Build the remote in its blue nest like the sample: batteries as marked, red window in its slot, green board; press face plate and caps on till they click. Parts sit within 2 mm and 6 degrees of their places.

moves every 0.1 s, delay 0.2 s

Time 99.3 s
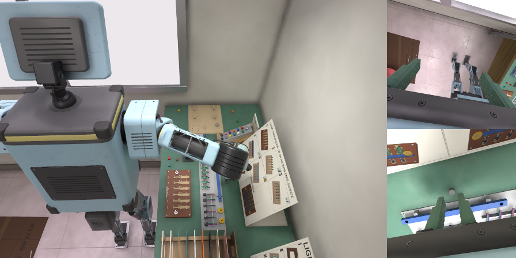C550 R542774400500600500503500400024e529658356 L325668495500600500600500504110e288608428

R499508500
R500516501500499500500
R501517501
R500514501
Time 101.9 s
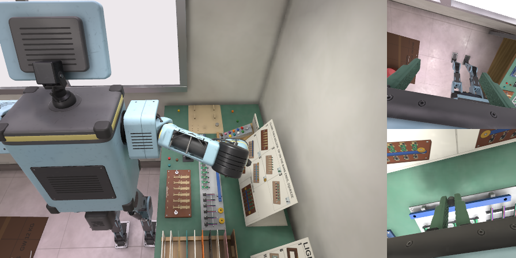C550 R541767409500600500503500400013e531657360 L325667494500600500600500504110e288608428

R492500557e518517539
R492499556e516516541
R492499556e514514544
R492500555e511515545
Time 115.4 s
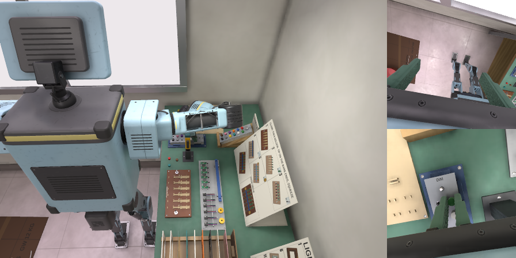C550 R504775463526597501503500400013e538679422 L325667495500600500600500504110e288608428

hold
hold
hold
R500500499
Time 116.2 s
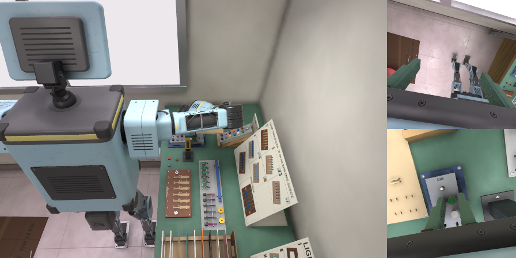C550 R503771463526597501504500400024e538678420 L325667495500600500600500504110e288608428

R481497545499477502500
R479499550499472502500
R479499549499471502500
R479499548500471502500e484500532
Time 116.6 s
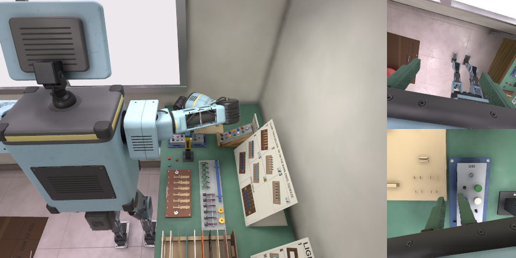C550 R496769481522597507535499406024e534679432 L325668495500600500600500504110e288608428

R479499549501471501500e483499532
R479499549502470500500e481501531
R479501548502470499500
R479500549502471499500
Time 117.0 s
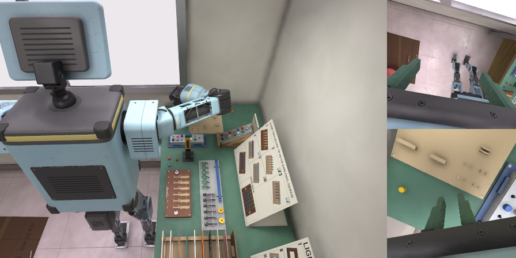C550 R487769502515598515572500431024e526680446 L325668495500600500600500504110e288608428

R480503545502473499500
R483507539503477498500
R489511526502486499500
R494512514
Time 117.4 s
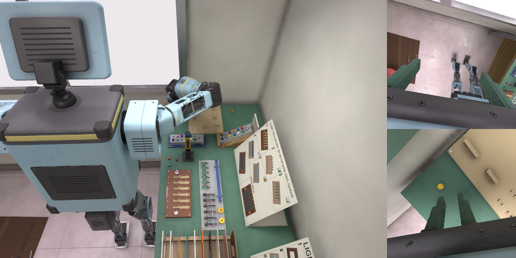C550 R478770522509597523593500464024e517682457 L325667495500600500600500504110e288608428

R498508505500499500500
hold
hold
hold
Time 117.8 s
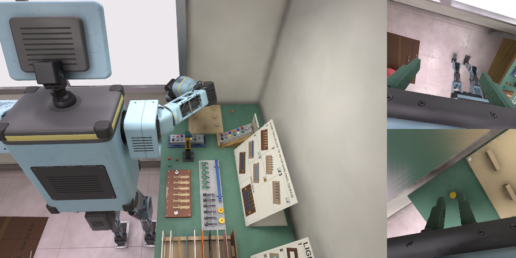C550 R476774525508597524595500469024e513684460 L325667495500600500600500504110e288608428

R501508501501500500500
R502516502
R502518501
R501514501
R500508500
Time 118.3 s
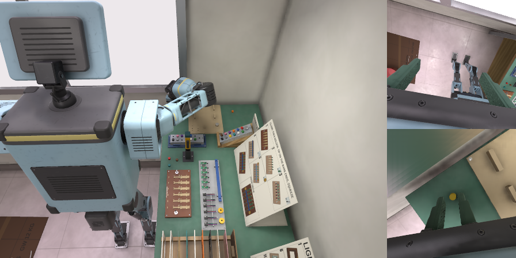C550 R477778526508597525595500469024e512687460 L325668495500600500600500504110e288608428

R500504500
R500503500
R500503500
R500503500
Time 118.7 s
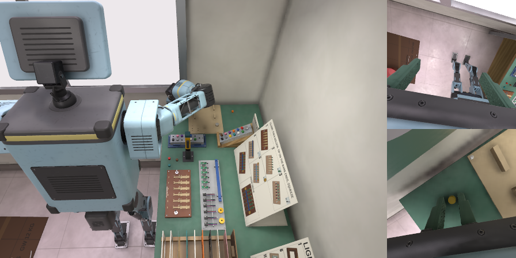C550 R477781526508597525595500469024e511688461 L325667495500600500600500504110e288608428

R500502500
hold
hold
R500501500
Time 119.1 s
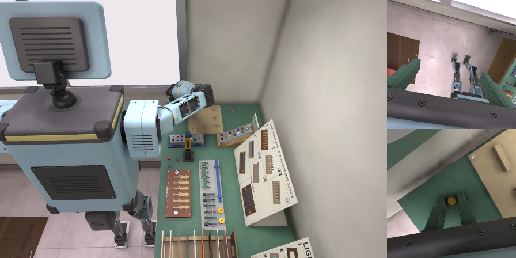C550 R477783526508597525595500469024e511688461 L325667495500600500600500504110e288608428

R500502500
hold
hold
R500501500
R500500500
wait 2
R500499500500500500476
hold
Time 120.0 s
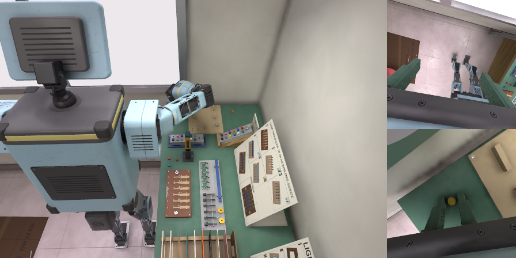C550 R477783526508597525595500469024e511689461 L325668495500600500600500504110e288608428

R500500500
hold
R500497500
R500490500
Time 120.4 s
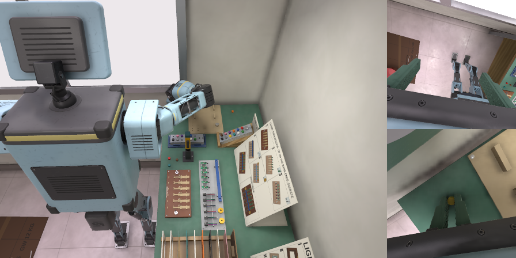C550 R477782526508597525595500469013e511688461 L325667495500600500600500504110e288608428

R500480498500503500500
R501470494499509501500e509482496
R502467484498516502500
R503471471498522502500
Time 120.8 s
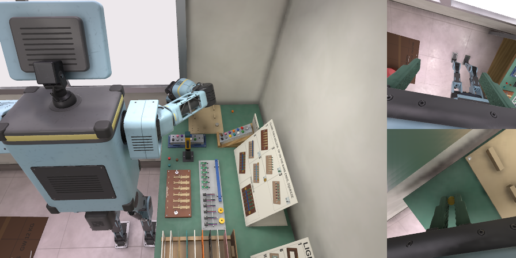C550 R477772524509597524592501460013e514684460 L325667495500600500600500504110e288608428

R504482460497525501500
R505491455498526501500
R505498452498526500500
R505501450498526500500
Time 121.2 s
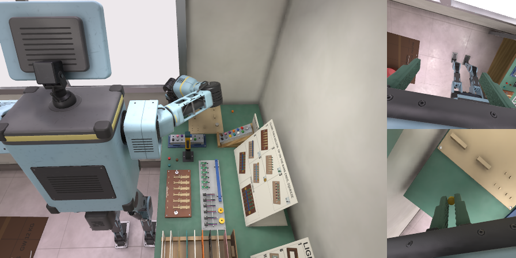C550 R479765506515598516571501429013e521680452 L325668495500600500600500504110e288608428

R505501451499526500500
R505501451500526499500e512500482
R505501451500527498500e511499483
R505501452500526498500
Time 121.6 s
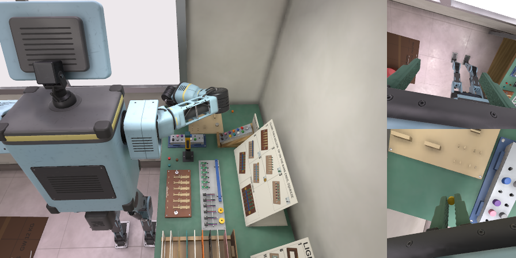C550 R481765487520597510543500410013e528680444 L325667495500600500600500504110e288608428

R505502454500524498500
R504504459500521498500
R503505468500514499500
R502506479500506499500
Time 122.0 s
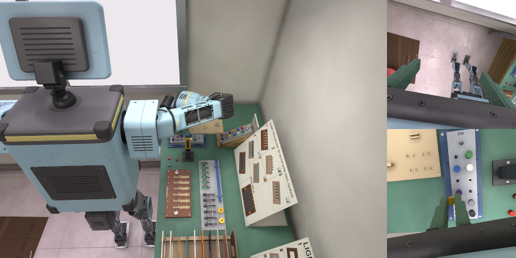C550 R483766466526597502506500400013e532681436 L325667494500600500600500504110e288608428

R501505489
R500503496
hold
hold
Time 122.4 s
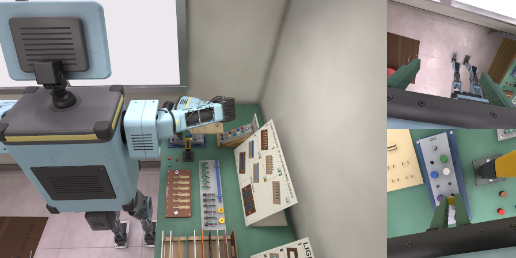C550 R484768462526596501503500400013e533682434 L325667495500600500600500504110e288608428

hold
R502506501
R504512501
R503512500500500501500
R501509500
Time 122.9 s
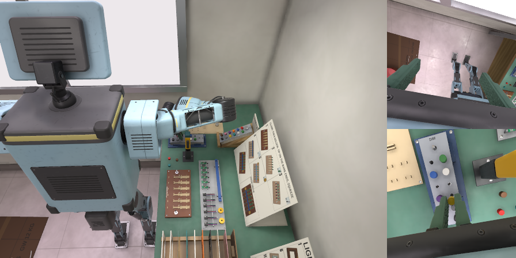C550 R485769462526596501503500400013e533683434 L325667495500600500600500504110e288608428

R500507500
R499506500
R500506500
R500506500
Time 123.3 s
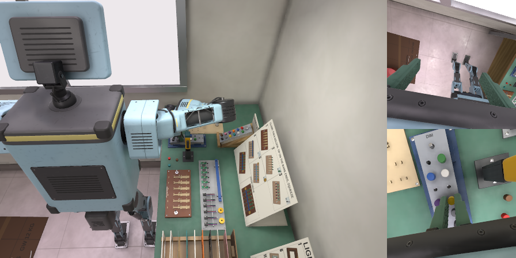C550 R485773462525597501503500400013e532684434 L325667495500600500600500504110e288608428

R500506500
R500507500
R500504500
R501502500
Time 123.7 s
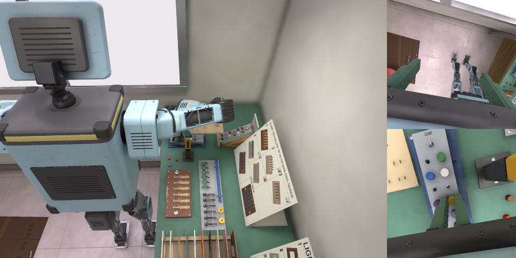C550 R485774462526597501503500400013e532685435 L325667494500600500600500504110e288608428

hold
hold
R500502500
hold
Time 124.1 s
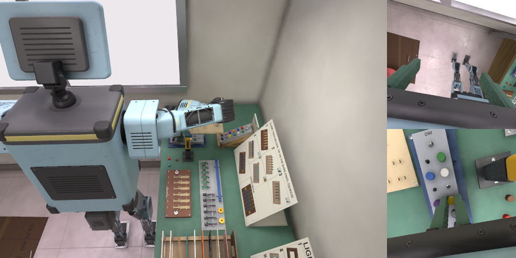C550 R485774462526597501503500400013e532685435 L325668495500600500600500504110e288608428

R500500500
hold
hold
hold
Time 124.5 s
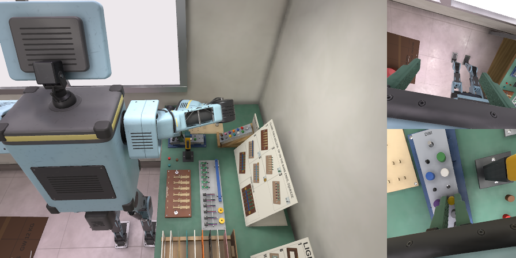C550 R485774462526597501503500400013e532685435 L325668495500600500600500504110e288608428

R500500500500500500510
R500500500500500500503
hold
R500493500
R501484500
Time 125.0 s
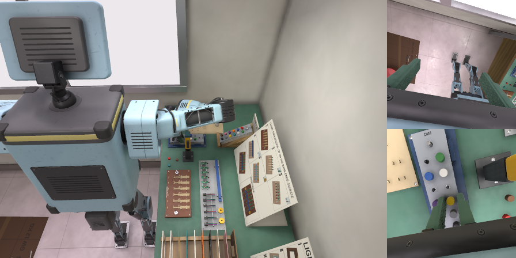C550 R485774462526597501503500400016e532685435 L325667494500600500600500504110e288608428

R509476507503505500500
R518473514505512500500
R529480522509519501500
R536491527512525502500
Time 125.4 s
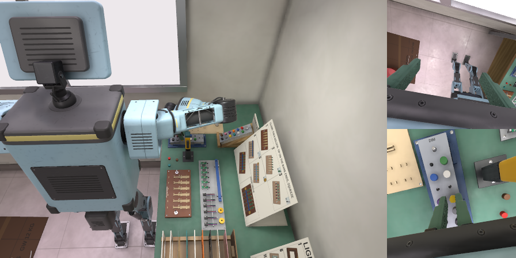C550 R487767464526597502497503400016e535680429 L325667495500600500600500504110e288608428

R539497530513528502500
R540499531514528502500
R540500531514528503500
R540500530514529504500
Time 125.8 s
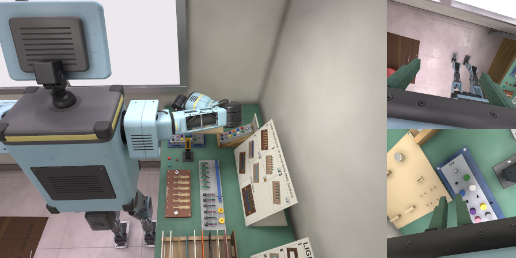C550 R503762476525596509461519410016e538677422 L325667495500600500600500504110e288608428

R538500530514528505500
R538500530514527506500
R539499531514528506500
R539499530514528507500
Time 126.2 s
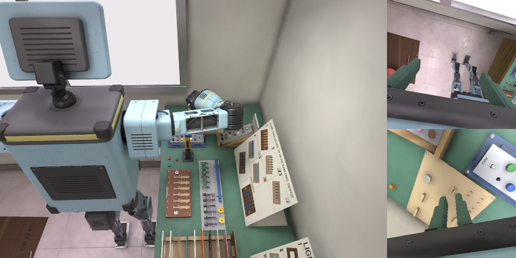C550 R520763490524595519426531440016e539677419 L325667495500600500600500504110e288608428

R539500530514527508500
R539500530514527508500e498500508
R539500531514527509500e496501513
R538499530513526509500
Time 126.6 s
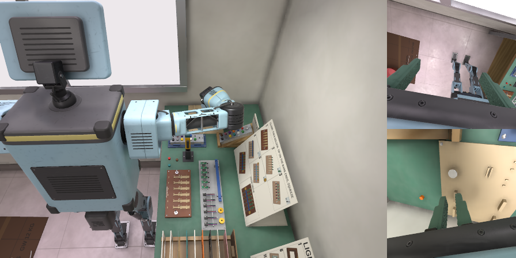C550 R539763505524593529405528489016e538677422 L325667495500600500600500504110e288608428

R538501530513526510500
R537507529513526511500
R532514526512522510500
R524522519509517507500
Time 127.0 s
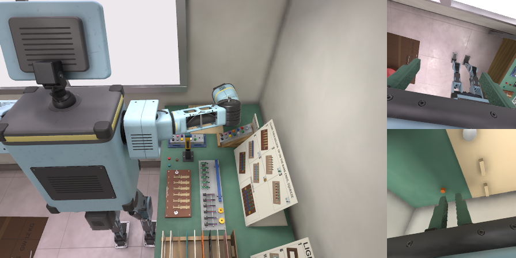C550 R556763518522590538406510532016e535680430 L325668495500600500600500504110e288608428

R514524511505510504500
R505520505
R501512502
hold
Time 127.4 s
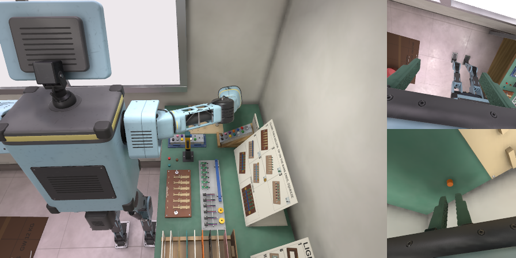C550 R563771524522588541412500548016e530687437 L325668495500600500600500504110e288608428

hold
hold
R501509502500500500508
R502516504
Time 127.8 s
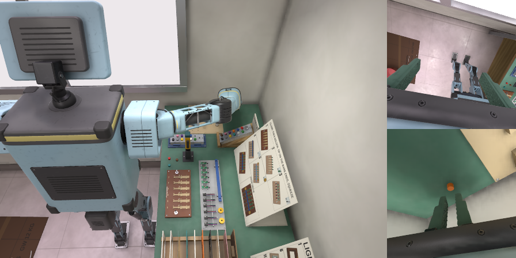C550 R563773524522588541412500547016e529688438 L325667495500600500600500504110e288608428

R501518504
R501514503
R500510501
R500505500
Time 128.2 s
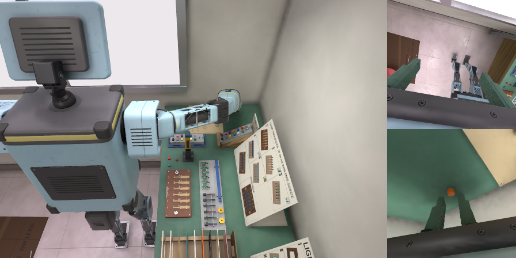C550 R564780526522588541412500547024e525693442 L325668495500600500600500504110e288608428

R500503500
R500503500
hold
hold
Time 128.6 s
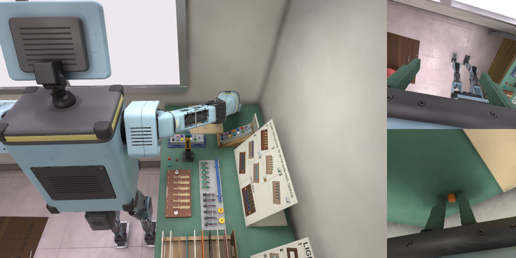C550 R564782526522588541412500547024e524695443 L325667494500600500600500504110e288608428

hold
R500501500
R500500500
hold
hold
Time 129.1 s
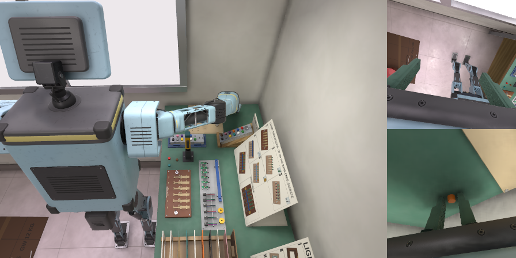C550 R564782526522588542412500547024e525695443 L325668495500600500600500504110e288608428

R500499500500500500476
hold
hold
hold
hold
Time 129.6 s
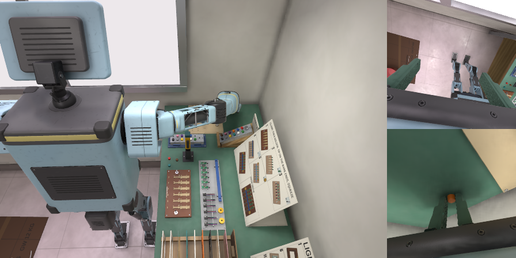C550 R564781526522588541412500547013e525694442 L325667495500600500600500504110e288608428

hold
R500497500
R500490501
R498479499500502501500
R494468495499505501500
R486466489499509501500
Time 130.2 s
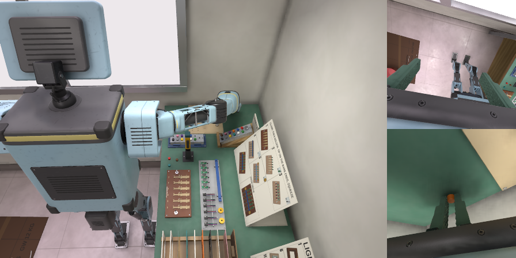C550 R564778526523588541412500548013e527691441 L325667495500600500600500504110e288608428

R474473481498513502500
R466484474498515503500
R461492470498517502500
R459499469498517502500
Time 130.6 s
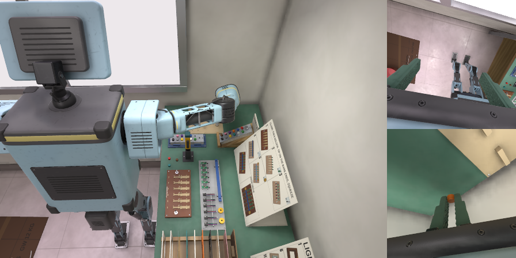C550 R553765518527589535422499563013e534681431 L325668495500600500600500504110e288608428

R457501469498517501500e504494492
R457501468498518501500
R458501468498518501500
R458502468499518500500
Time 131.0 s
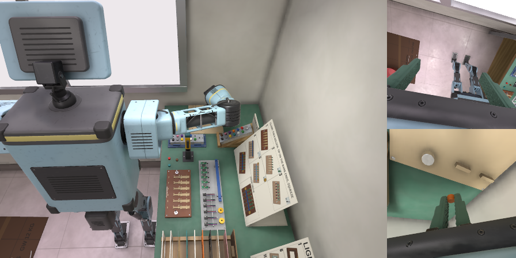C550 R538764506533590527439499579013e537679426 L325668495500600500600500504110e288608428

R457502468499517500500
R457501468499517500500
R457502468499517499500
R458502468499517498500
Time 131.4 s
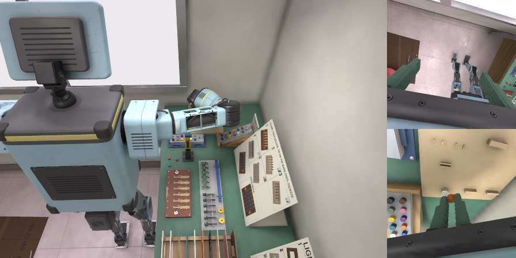C550 R517764490540590516464499593013e536680427 L325667495500600500600500504110e288608428

R457502468499518498500e490509521
R459502469500516498500
R462503472500513498500
R470506476500509498500
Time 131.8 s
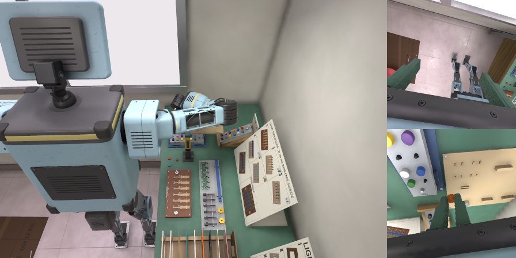C550 R502764478545589507486499599013e532684434 L325667494500600500600500504110e288608428

R479507484
R489506492499501500500
R496504497
hold
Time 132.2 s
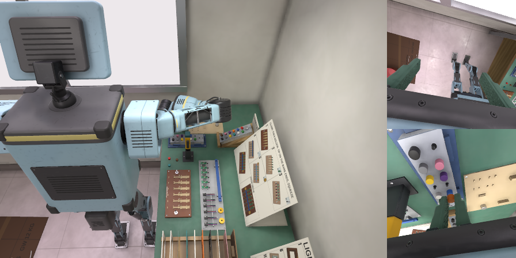C550 R490767469547588502497499600013e528689439 L325667495500600500600500504110e288608428

R500500500
hold
hold
R502503500
R503507500
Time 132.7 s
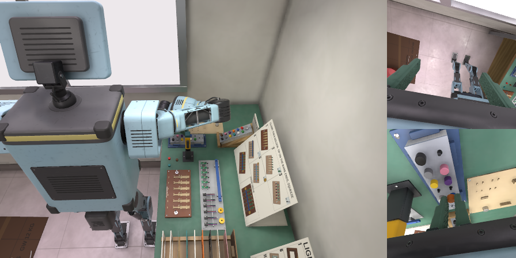C550 R490767469547588502497500600013e528689439 L325667495500600500600500504110e288608428

R503508500
R502507501
R501507500
R500507500
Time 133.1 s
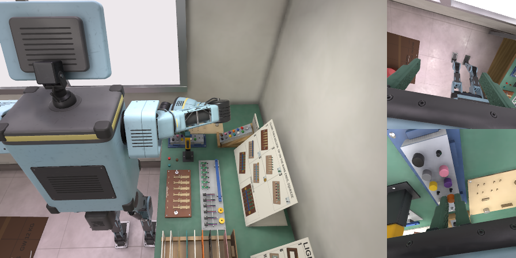C550 R491770469547588501497500600013e528690439 L325667495500600500600500504110e288608428

R500506500
R500506500
R500507500
R500507500
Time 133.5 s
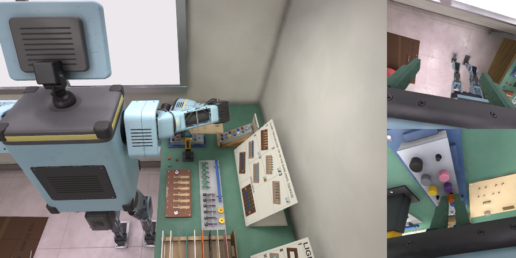C550 R491773469547588502497500600013e528691439 L325667495500600500600500504110e288608428

R500506500
R500507500500500501500
R500505500
R500502500
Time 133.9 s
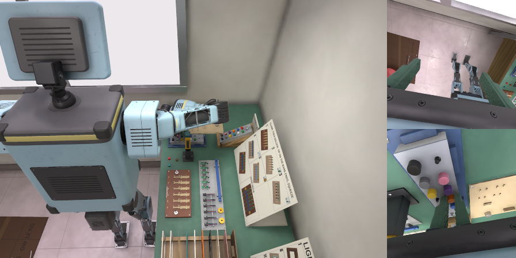C550 R491774469548588502497500600013e527692440 L325668494500600500600500504110e288608428

hold
hold
hold
hold
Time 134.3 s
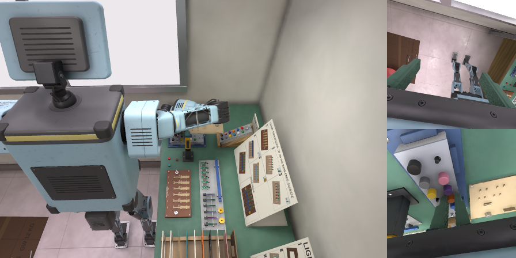C550 R491774469547588502497500600013e528692439 L325668495500600500600500504110e288608428

R500500500500500500500
hold
hold
hold
R500500500500500500511
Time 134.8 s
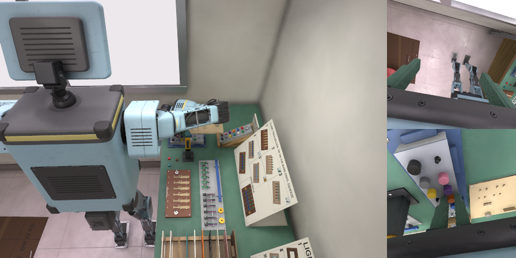C550 R491774469547588502497500600013e528692439 L325667495500600500600500504110e288608428

hold
hold
hold
hold
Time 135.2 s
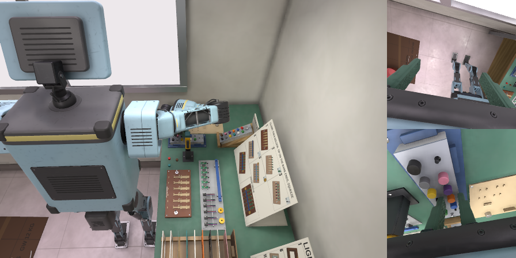C550 R491774469547588502497500600024e528692439 L325667495500600500600500504110e288608428

R500493500
R501485500500500501500
R513485507500500504500
R529491517500500508500
R540496523500500511500
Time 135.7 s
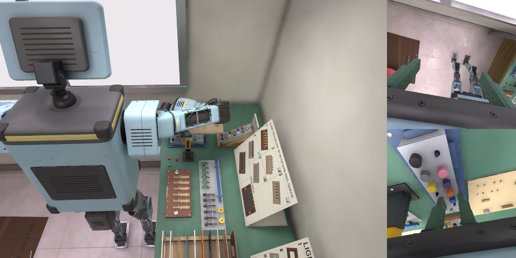C550 R495769471544590502497500600024e530689437 L325667495500600500600500504110e288608428

R544499524499500513500
R544500525500500514500
R543500526500500515500
R543500526500500514500
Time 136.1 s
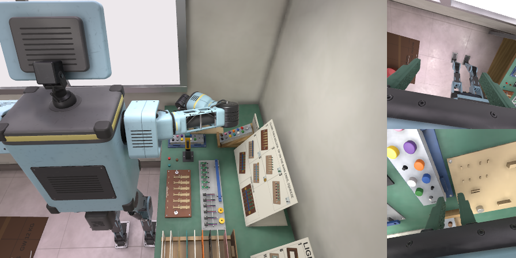C550 R511768481528596501497500600024e536681426 L325667495500600500600500504110e288608428

R544500526501500514500
R540504523501500513500
R534508519500499511500
R524511514500499507500
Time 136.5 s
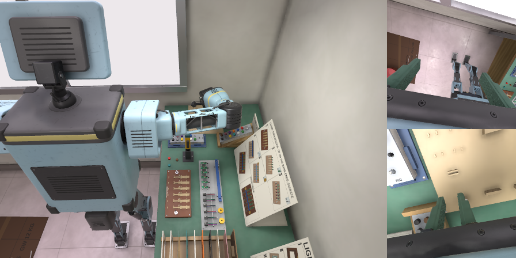C550 R531769493505600500498500600024e537680424 L325667495500600500600500504110e288608428

R512513507500500503500e496504511
R505510502
hold
hold
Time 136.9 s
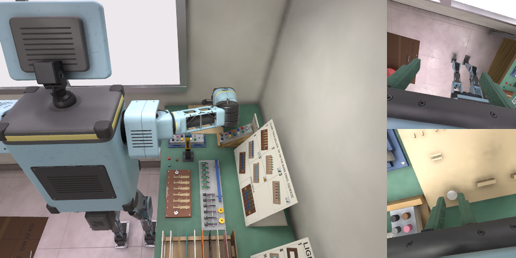C550 R536774496500600500497500600024e535682429 L325668495500600500600500504110e288608428

hold
R500508499500500500510
R500516499
R500518499
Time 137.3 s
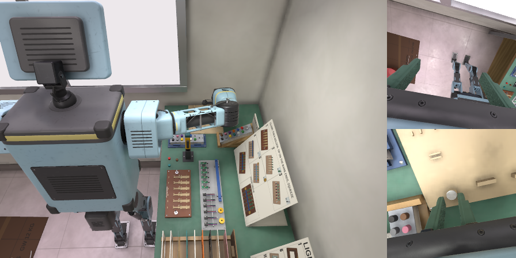C550 R536776495500600500497500600034e535683429 L325667494500600500600500504110e288608428

R500514500
R500509500
R500505500
R499504500
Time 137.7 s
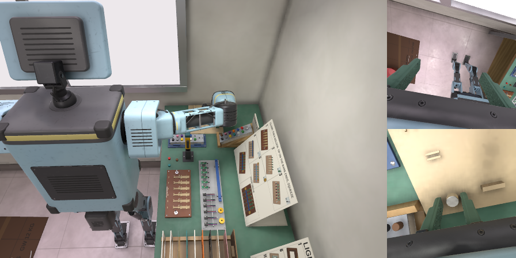C550 R537781495500600500497500600034e534685431 L325667495500600500600500504110e288608428

R500503500
R500502500
hold
hold
R500501500
